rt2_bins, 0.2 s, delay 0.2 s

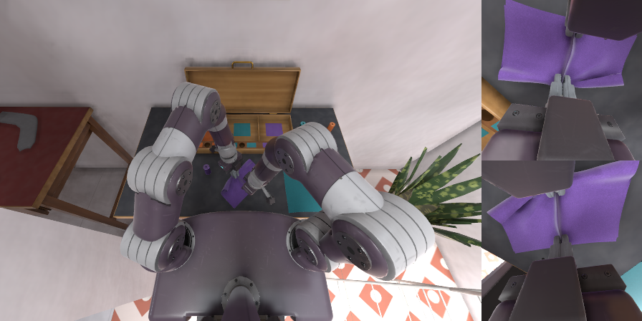R 304 -39 816, 14 16 -98, 73 -69 -1, 3. L 374 26 816, -14 -15 -98, -71 70 0, 6. Base. Head 0 60. Camera 7 0 1576, 50 0 -87, 0 -100 0

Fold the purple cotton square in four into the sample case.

0 128 128 134 128 128 128 241 127 128 133 128 128 128 242 128 128 128 128 128
